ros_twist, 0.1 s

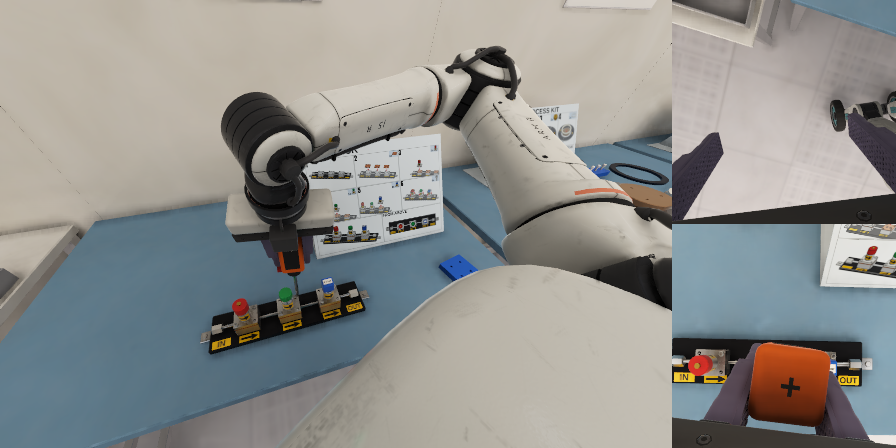R 395 -174 1041, 28 -13 -95, -53 -85 -3, 42. L 333 501 1208, 0 0 -100, 0 -100 0, 128. Base. Head -41 41. Camera 138 -55 1364, 56 -50 -66, -66 -75 0

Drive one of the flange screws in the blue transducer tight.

right_twist: {linear: {x: -0.123, y: -0.085, z: -0.007}, angular: {x: 0.00, y: 0.00, z: 0.00}}
right_gripper: {position: 0.032}
left_twist: {linear: {x: 0.000, y: 0.000, z: 0.000}, angular: {x: 0.00, y: 0.00, z: 0.00}}
left_gripper: {position: 0.128}
cmd_vel: {linear: {x: -0.005, y: -0.002}, angular: {z: -0.01}}
head: {pan: 0.00, tilt: 0.00}
